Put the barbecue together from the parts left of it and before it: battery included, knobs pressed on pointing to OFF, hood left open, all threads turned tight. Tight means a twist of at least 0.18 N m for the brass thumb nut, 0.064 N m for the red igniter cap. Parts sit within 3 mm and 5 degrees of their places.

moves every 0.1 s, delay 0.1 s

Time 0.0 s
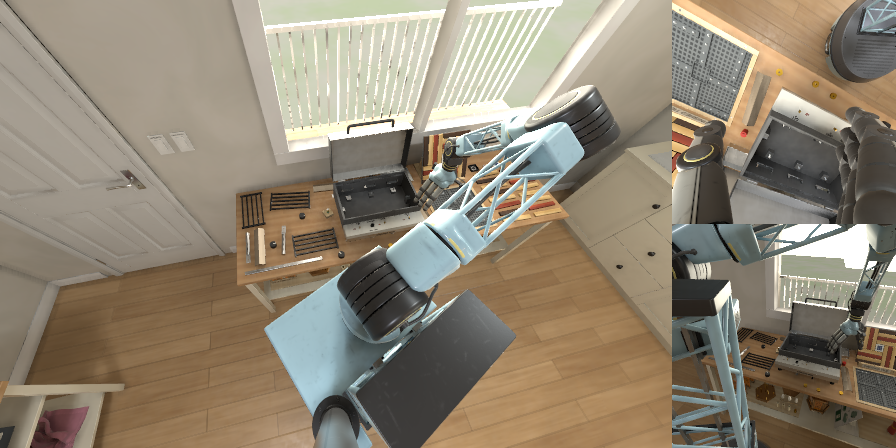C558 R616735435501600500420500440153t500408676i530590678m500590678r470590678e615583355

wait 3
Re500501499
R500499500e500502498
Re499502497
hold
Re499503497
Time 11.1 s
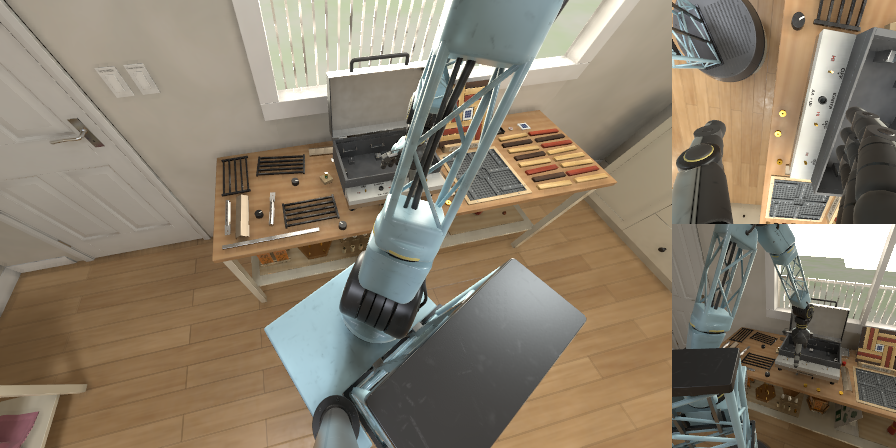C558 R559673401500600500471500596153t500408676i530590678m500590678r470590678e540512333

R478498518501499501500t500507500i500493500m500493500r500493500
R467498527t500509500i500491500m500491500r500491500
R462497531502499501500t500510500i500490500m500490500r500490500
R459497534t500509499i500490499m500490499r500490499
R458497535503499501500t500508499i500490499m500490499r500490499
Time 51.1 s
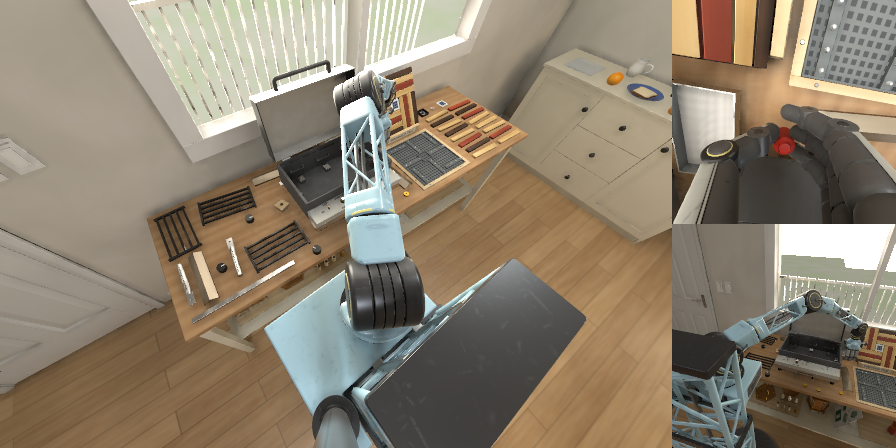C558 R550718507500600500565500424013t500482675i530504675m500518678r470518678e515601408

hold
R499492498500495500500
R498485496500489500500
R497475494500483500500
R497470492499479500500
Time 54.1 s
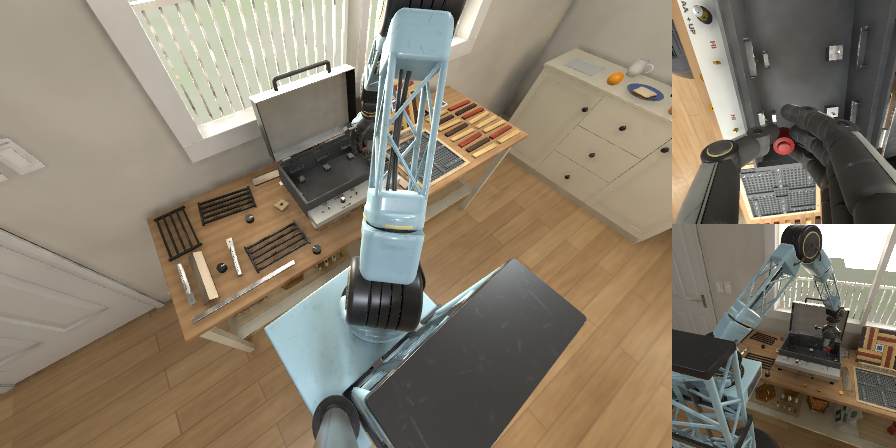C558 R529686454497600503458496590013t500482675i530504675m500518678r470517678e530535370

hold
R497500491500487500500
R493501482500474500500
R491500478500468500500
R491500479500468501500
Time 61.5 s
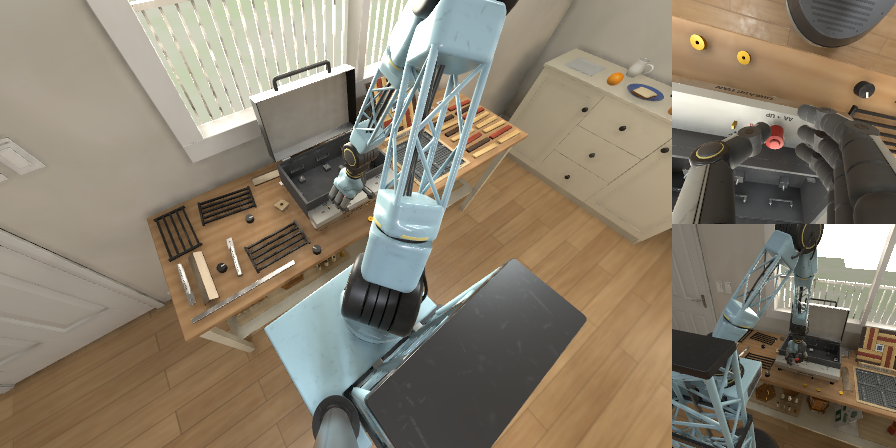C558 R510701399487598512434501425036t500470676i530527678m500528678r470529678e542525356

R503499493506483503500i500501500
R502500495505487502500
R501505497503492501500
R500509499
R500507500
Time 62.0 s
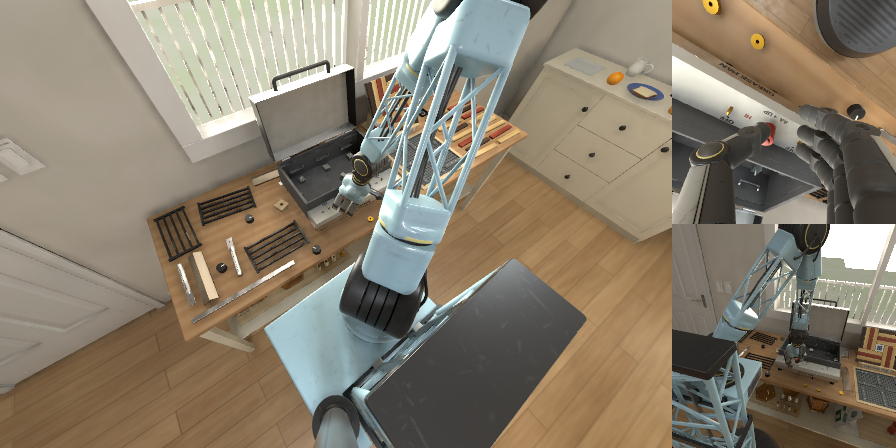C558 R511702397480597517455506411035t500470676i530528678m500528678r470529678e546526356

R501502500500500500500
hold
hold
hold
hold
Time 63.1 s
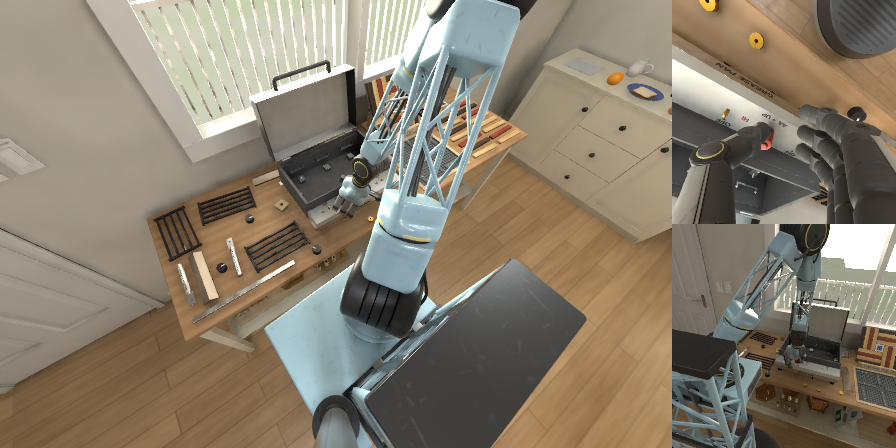C558 R510703397480596517455506411035t500470676i530528678m500528678r470528678e544526357

R488501497
R487500495
R484500496
R483500499t500498500
R484500503
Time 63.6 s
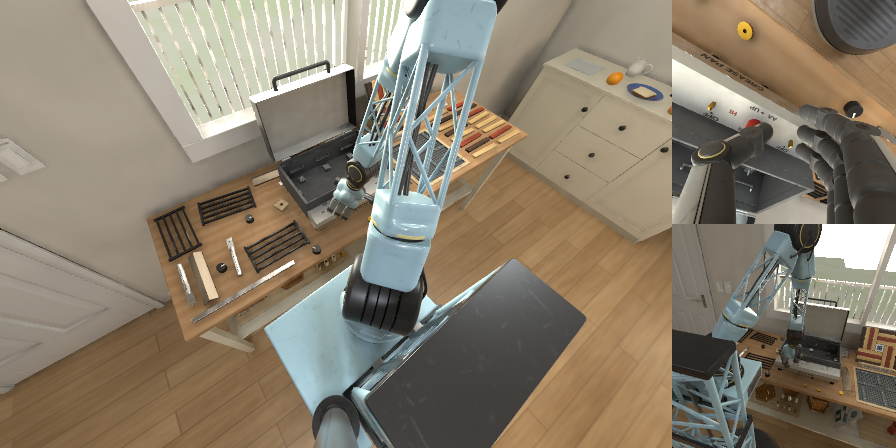C558 R504704395480596518455507411032t500473675i530528678m500528678r470528678e535525358

R486500505t500495501
R488501509t500495501
R490501512t500495501
R494500514t500494501
R498500515
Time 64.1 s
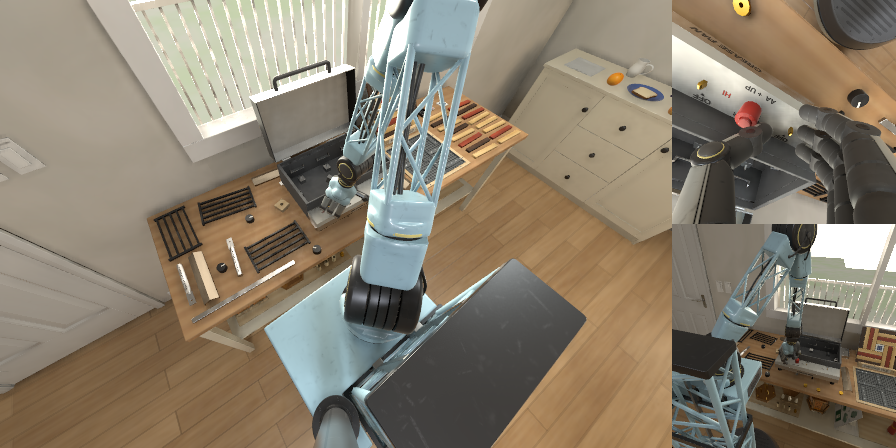C558 R498704399480596518455507411034t500471675i530528678m500528678r470528678e532526360

R503500515
R507500514t500494501
R510500511
R512500509
R513500506t500498501
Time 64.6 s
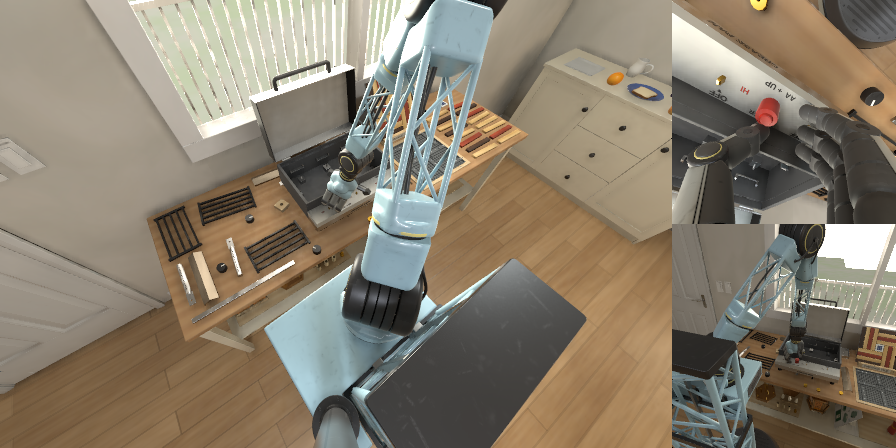C558 R501704405479596517455507411037t500468676i530528678m500528678r470528678e540529362

R515500503
R515500498t500500501
R513500494t500501500
R511500492t500503499
R509500489t500504499
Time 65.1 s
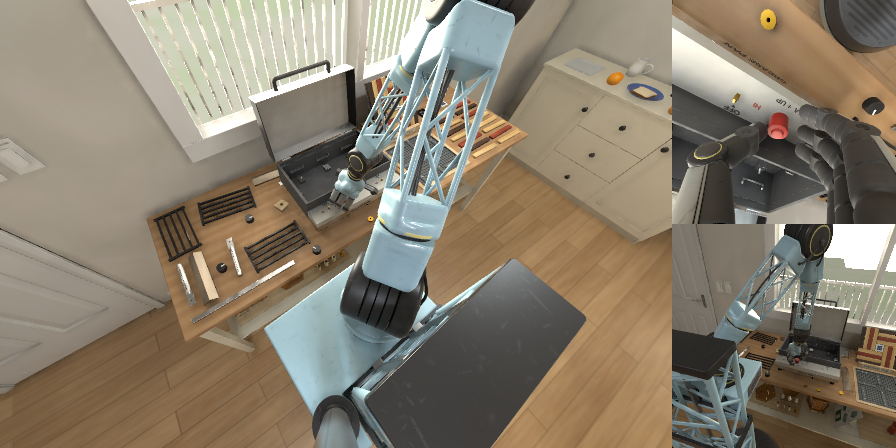C558 R508704404479596518455507411039t500466677i530528678m500528678r470528678e547529360

R505500487t500505499
R501499486
R497499486t500506499
R493500486t500507498
R489500488t500507498
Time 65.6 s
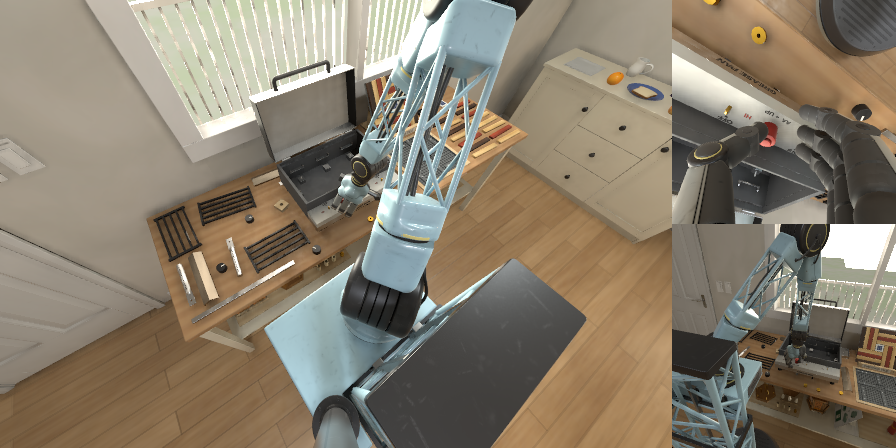C558 R509704398480596518454507411038t500467677i530528678m500528678r470528678e543527358

R485500491t500507498
R482500497
R482500500
R485501502t500498501
R487500505t500497501
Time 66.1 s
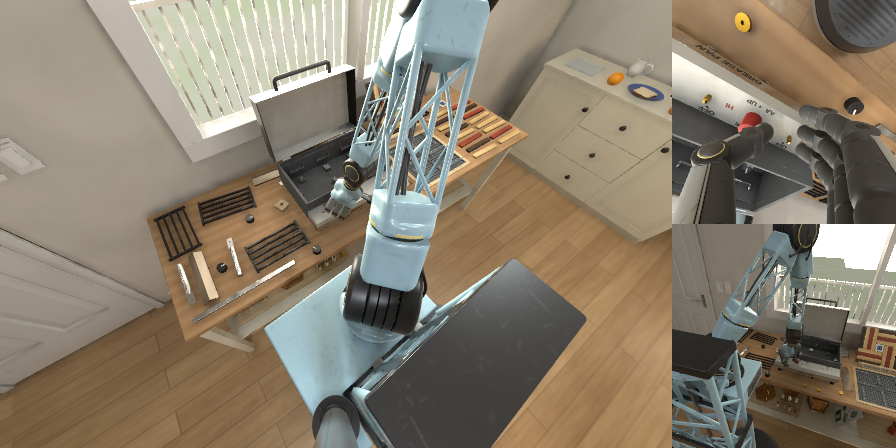C558 R502704395479596518455507411032t500474675i530528678m500528678r470528678e533526359

R489500509t500496501
R492500512
R496500513
R499500514
R503500514t500497501
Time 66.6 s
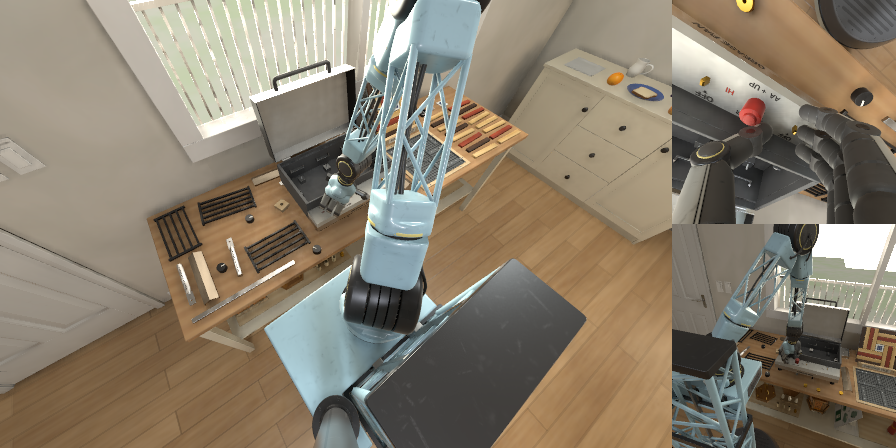C558 R498704402479596518455507411033t500472675i530528678m500528678r470528678e534527361

R507500512t500496501
R510499510t500497501
R513500508
R514500504
R515500501
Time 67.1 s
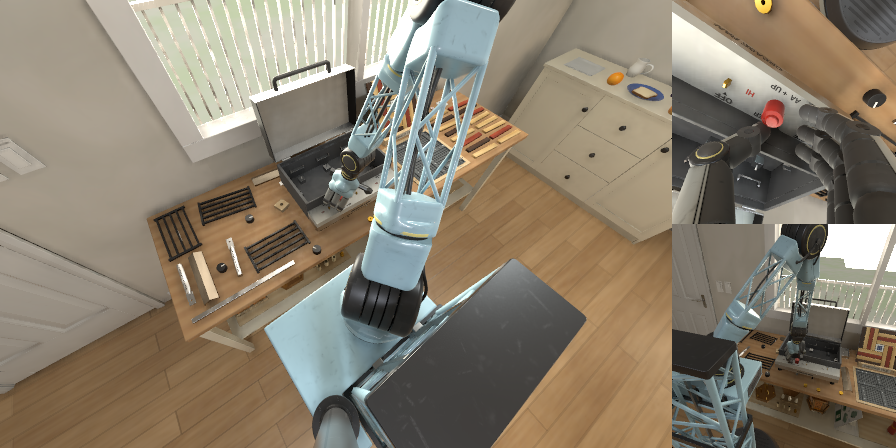C558 R503704406479596518455507411037t500469676i530528678m500528678r470528678e543529361

R514500496
R513500493
R510500490t500501500
R508500488t500503499
R508499492
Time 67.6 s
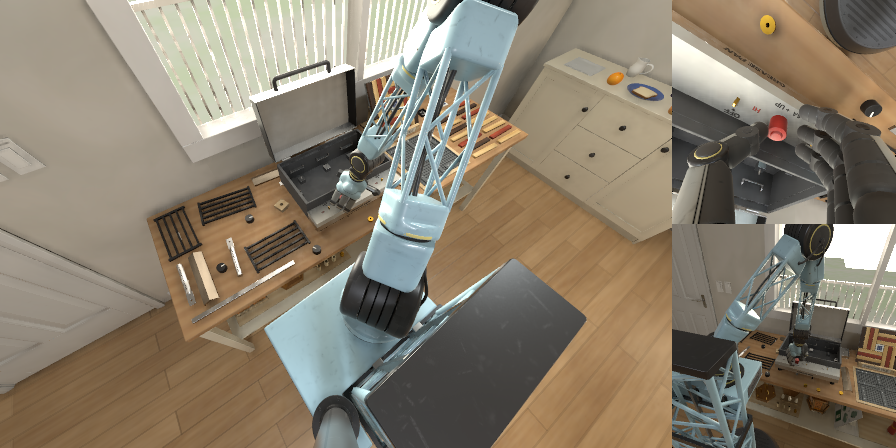C558 R509704403479596518455507411039t500466677i530528678m500528678r470528678e547529359

R508499498t500505499
R506499501t500504499
Rt500501500
hold
hold
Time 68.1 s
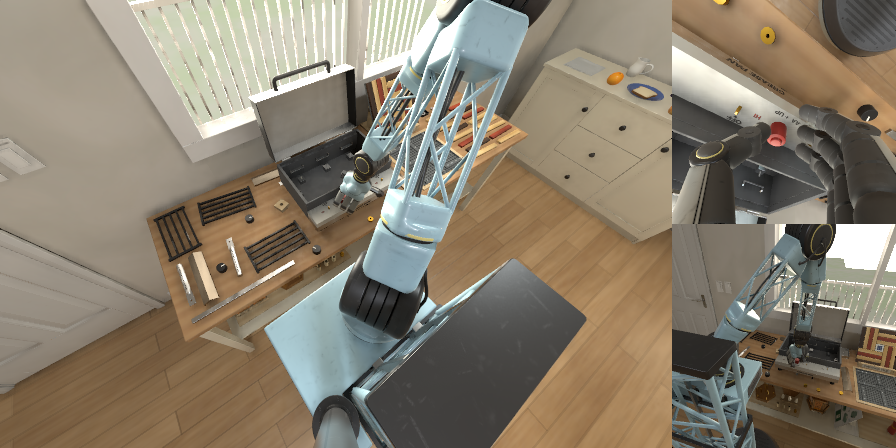C558 R511703402479596518455507411035t500470676i530528678m500528678r470528678e550529358

R499500502498498497500t500502500i500498500m500498500r500498500
R498500505496495494500t500501500i500499500m500499500r500499500
R498500507495493492500t500504499i500498499m500498499r500498499e496503506
R498500506494493491500t500501500i500499500m500498500r500499500e493504508
R497500506493493490500t500501500m500499500e492506510
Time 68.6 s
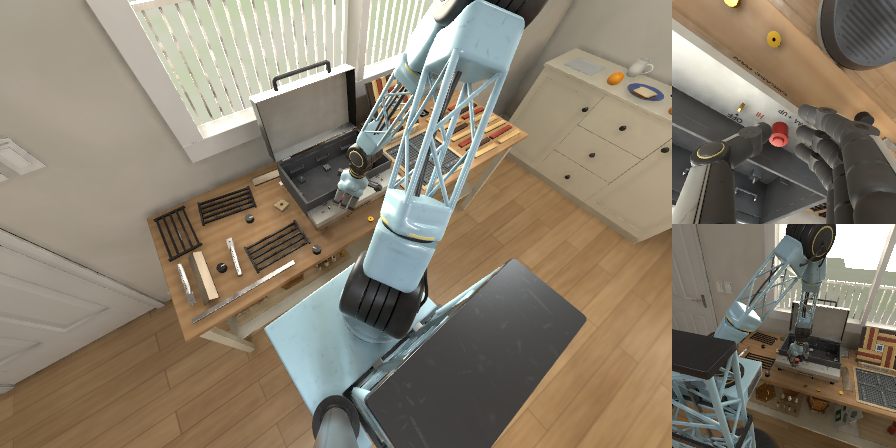C558 R511703404488599509464504407031t500472676i530526678m500526678r470527678e549530360

R497500507493492490500t500504499i500498500m500498500r500498500e491507512
R498500506494493492500t500501500i500499500m500499500r500499500e491506511
R498501504496495494500t500501500e492505509
R499505502498497496500t500505499i500497499m500497499r500497499e493506509
R500508501499499498500t500499500i500500501m500500501r500501500
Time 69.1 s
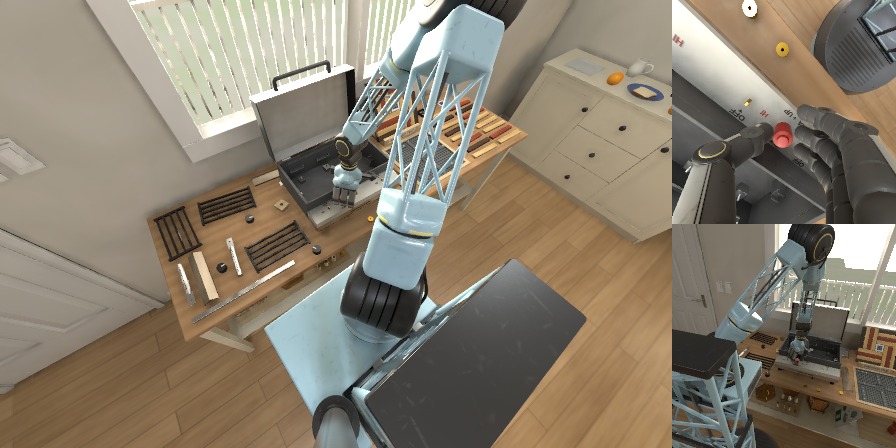C558 R510704407501600499474500403027t500474675i530525678m500525678r470525678e545533366

Rt500503499i500498500m500498500r500498500
R500502500t500498501i500500501m500501501r500500501
hold
Rt500501501i500497500m500497500r500498500
Rt500504501i500494500m500494500r500495500
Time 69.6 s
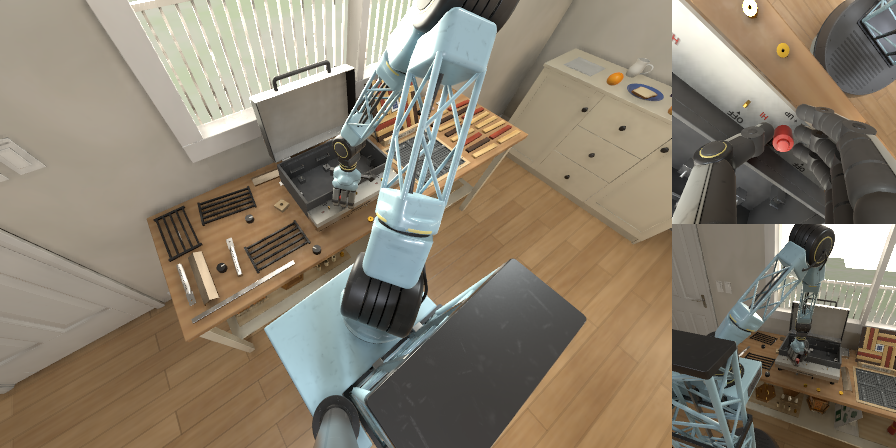C558 R510706407501600499474499403027t500474676i530523678m500524678r470524678e545534367

Rt500505500i500494500r500495500
Rt500505500i500494500m500494500r500495500
Rt500501500i500494500m500494500r500495500
Ri500494500m500499500r500495500
Ri500494500m500500499r500495500
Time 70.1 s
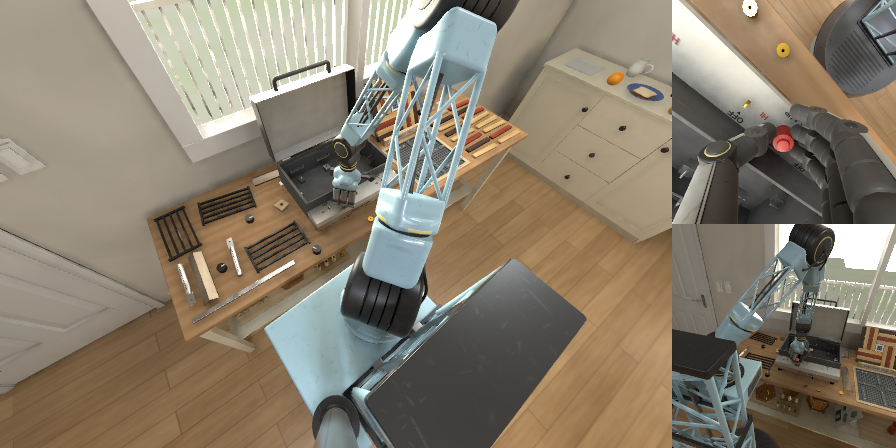C558 R510706407501600499474499403018t500477676i530514679m500519679r470517678e545534367

R500500500i500494500r500494500
Rt500502499i500497499m500497499r500499499
Rt500506498m500495499r500498499
Rt500509497i500498498m500494498r500497498
Rr500496498
Rm500494498r500495498
hold
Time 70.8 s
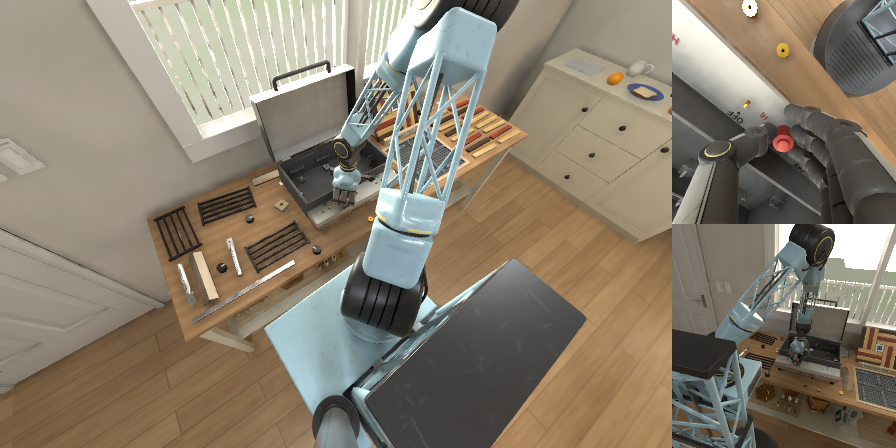C558 R511706407501600499474499403016t500479676i530508677m500518678r470515678e545534367

hold
R500499499500504500500
R499499499500509500500
R499500499500514500500
R498500498500517500500
R498499498500521500500
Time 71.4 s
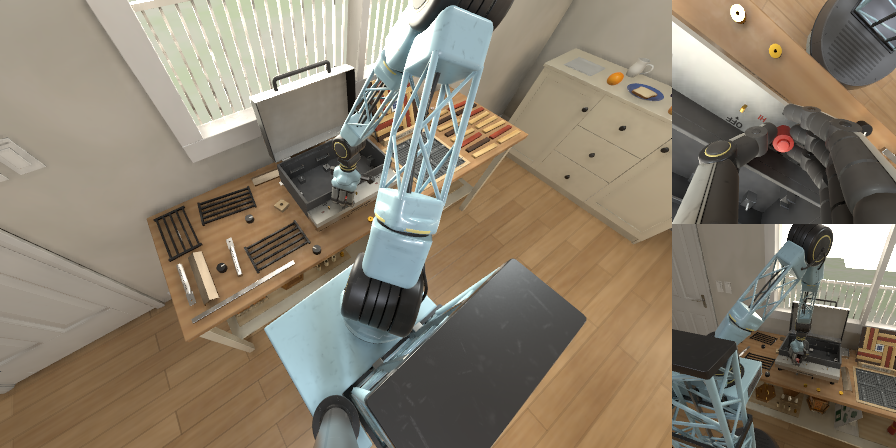C558 R510706406501600499457499410016t500479676i530508677m500518678r470515678e542533367

R498500497500523499500t500508497
R497500497500524499500t500509497i500499500m500493498
R497500497500524500500t500508497m500494498
R498500498501521500500t500509497
R498500498500518500500t500511496i500499499m500494498r500495498
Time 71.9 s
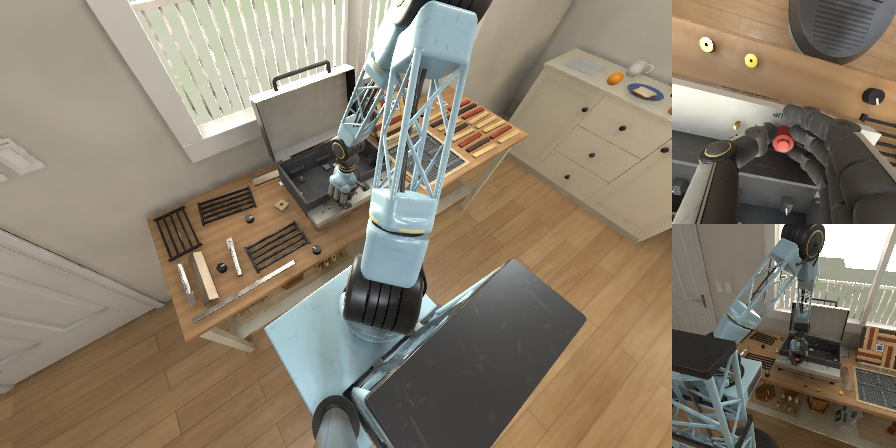C558 R509706405501600499424500435015t500479676i530507677m500517678r470515678e534531366

R498499499500513500500r500493498
R498499500500509500500
R498500500500505500500
hold
hold
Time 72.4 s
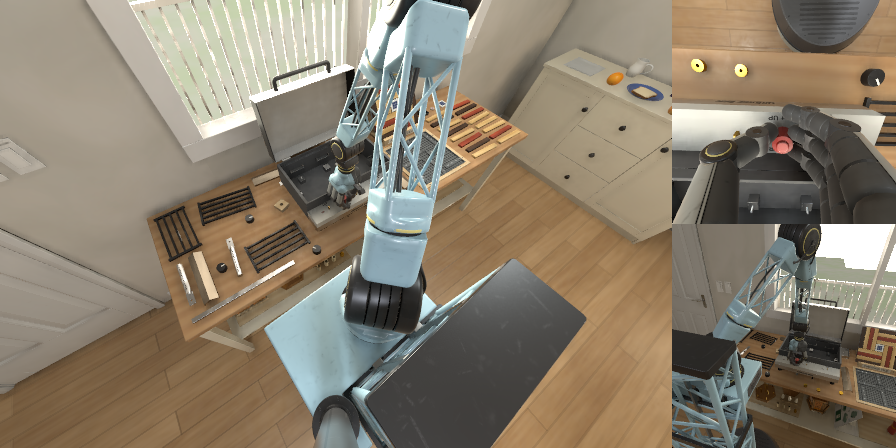C558 R509706404501600499415500447012t500480676i530506676m500515678r470516678e532531366

R499499501501503500500
R498499501501507500500
R498499501500510500500
R498499501500511500500
R498499502500510500500m500497499r500491496
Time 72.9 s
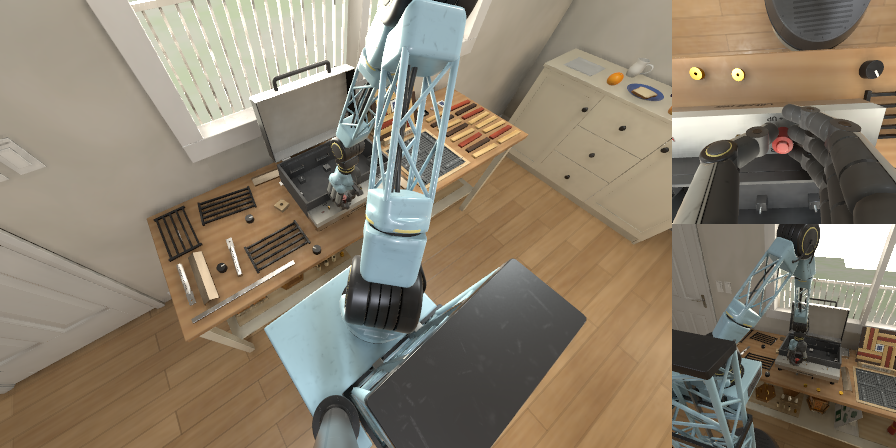C558 R509706404501600499409501458011t500481676i530506676m500515678r470517679e530530365

R498499502500507499500
R499499503500504500500
hold
hold
hold
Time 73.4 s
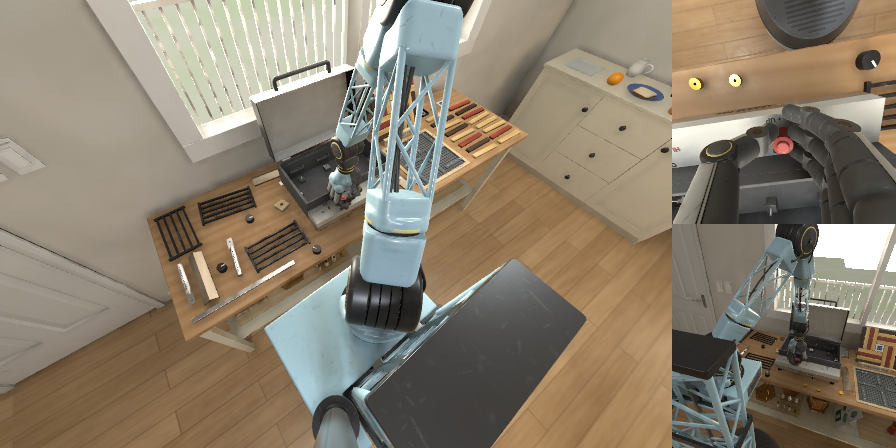C558 R509706404501600498407501464011t500481675i530506676m500515678r470518678e529530365

R499498503t500504498m500499499r500494498
Rt500499500m500499500r500500501
Ri500501500m500501500r500501500
R499498503
Rt500500499i500502500m500501499r500501499
Rt500499499i500502500
Rt500495500i500506501m500504500r500505500
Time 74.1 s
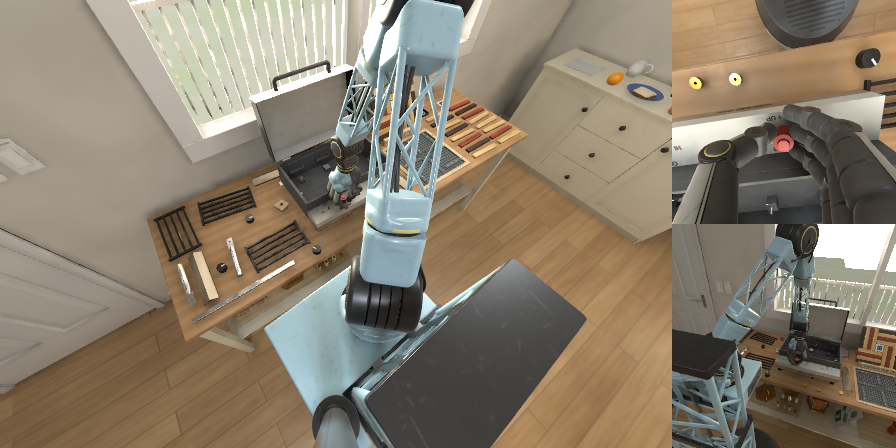C558 R509705405501600499407501464018t500478675i530508676m500519678r470519678e529530365

Rt500493500i500512502m500506500r500506500
Rt500493500i500513502m500506500r500506500
R500499500t500498500i500510501m500503500r500505500
R499492500t500501500i500506501r500505500
R499483500m500499500
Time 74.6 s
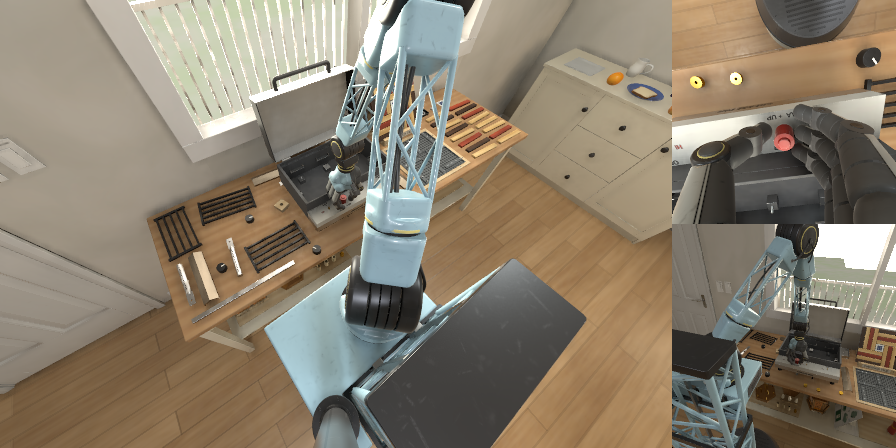C558 R509704405501600499407501464029t500472676i530522678m500525678r470524678e530529364

R499473500
R497466499500499500500t500499500i500503500m500501500r500504500
R484471491500492500500t500495500i500507500m500505500r500505500
R467481482500485500500t500491500i500509500m500509500r500507500
R455490477500480500500i500508500r500505500
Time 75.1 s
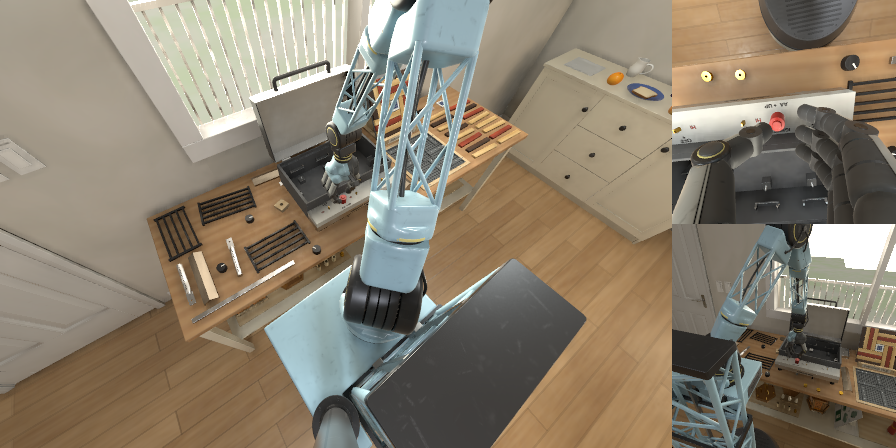C558 R501690401501600500411501454036t500469676i530529678m500528678r470531678e529521353

R451495476500478500500
R451498474499478500500
R451498474499478500500
R450498474500478501500
R450498474500478501500
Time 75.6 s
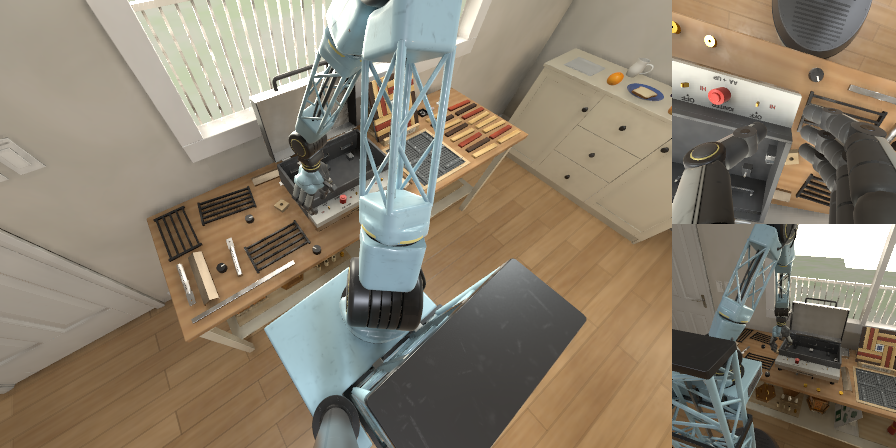C558 R476689388502600500436501423046t500464676i530534678m500533678r470534678e518519350

R451498475500478501500
R451498475500479501500
R451498475499479501500
R451499475499480500500
R451499475500480501500
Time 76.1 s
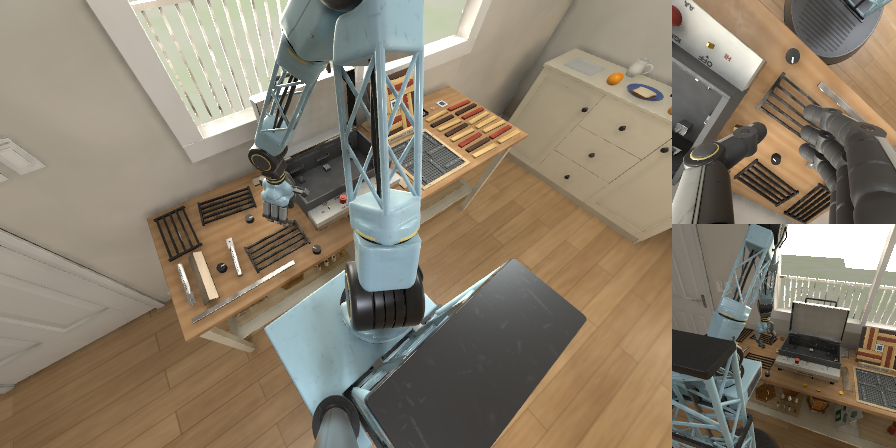C558 R450688376502600500471501404046t500464676i530534678m500533678r470534678e505521352

R451499474500480501500
R452499474500480501500
R451500475499481501500
R451500475499482501500
R451500474500481501500e474515510
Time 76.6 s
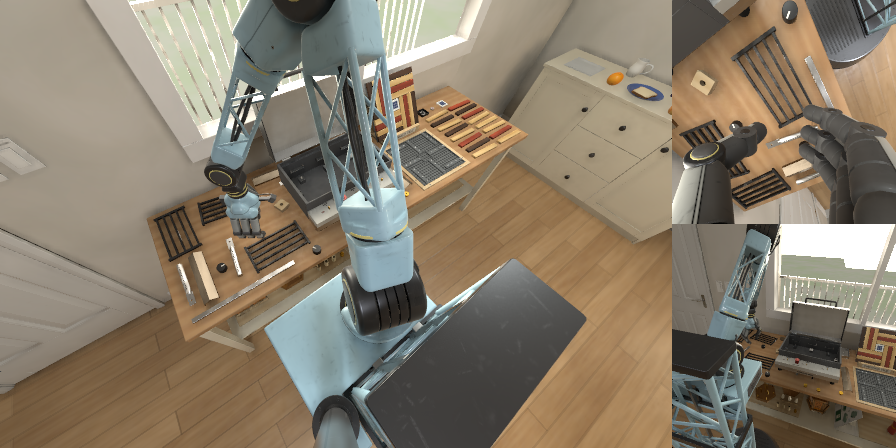C558 R423687363501600500506500400046t500464676i530534678m500533678r470534678e492526355

R452503474500481501500
R452507475500481500500
R454514476500481500500
R456521477500480501500
R460529480500481501500
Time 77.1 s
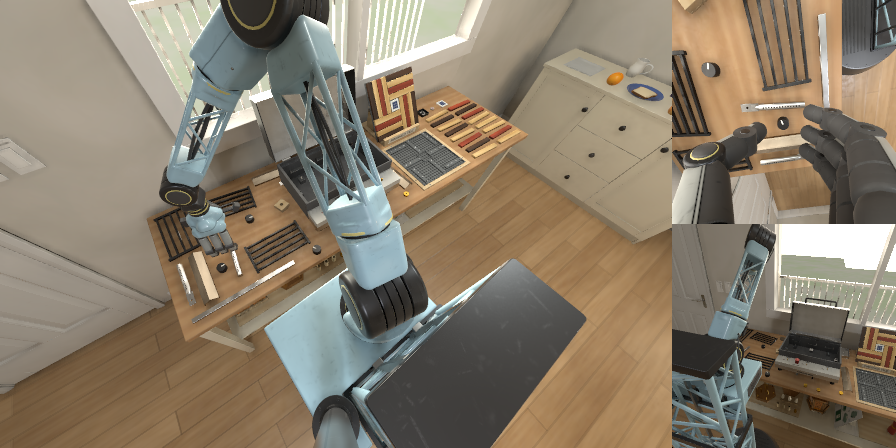C558 R399693350501600500541500409046t500464676i530534678m500533678r470534678e474538361

R464536482500482501500
R470541484500483501500
R476543487500484501500
R484538491500487501500
R489530495500491501500
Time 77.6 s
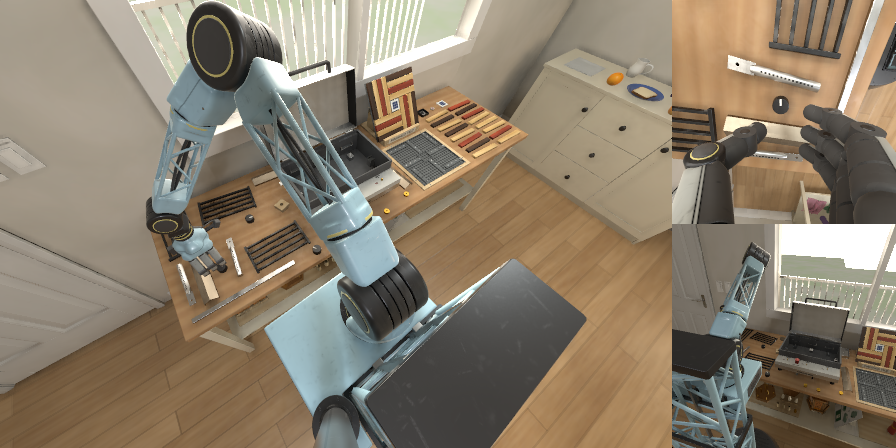C558 R383714342501600500566499425046t500464676i530534678m500533678r470534678e454557365

R495517498500495501500
hold
hold
hold
R500500500
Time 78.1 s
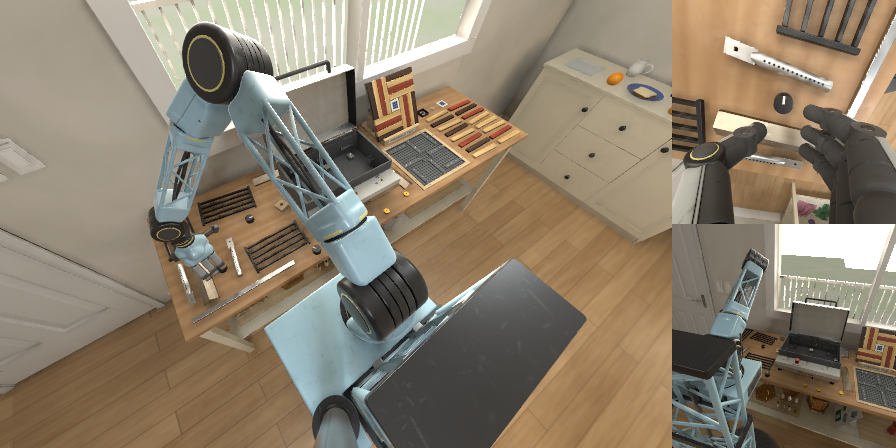C558 R382718342500600500570500428046t500464676i530534678m500533678r470534678e451560366

R500505501500501501500
R501517502500503501500
R501527504500504500500
R501530503500503500500e487520503
R501526502500502500500e488518502
